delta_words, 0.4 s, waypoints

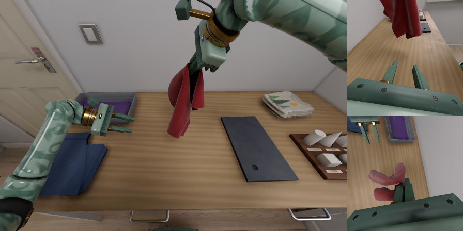R 51 165 357, -34 83 45, -2 -48 88, 2. L -176 374 310, 87 48 13, 0 26 -97, 40. Base. Head 0 46. Camera 516, 0 72 70, 100 0 0

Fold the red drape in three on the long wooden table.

R left 16 up 27 near 34 ccw 1 tipleft 3 open 1 L left 3 near 17 tipnear 1 cw 2 tipright 7 B500500500
